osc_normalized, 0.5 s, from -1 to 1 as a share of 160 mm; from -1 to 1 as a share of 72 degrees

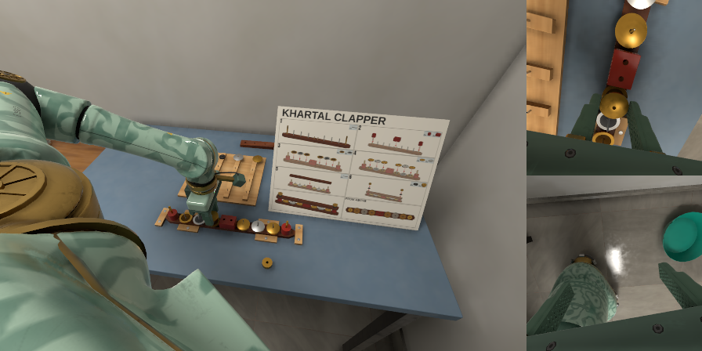R 47 -493 764, -1 0 -100, -72 -69 1, 110. L 291 411 869, 1 1 -100, -82 -57 -1, 35. Base. Head 43 46. Camera 116 55 1401, 51 48 -72, 68 -73 0

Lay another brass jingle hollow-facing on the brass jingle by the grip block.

[0.000, 0.000, 0.000, 0.000, 0.000, 0.000, -1.00, 0.001, -0.001, -0.117, 0.000, 0.000, 0.000, 0.99, 0.000, 0.000, 0.000, 0.000, 0.000]
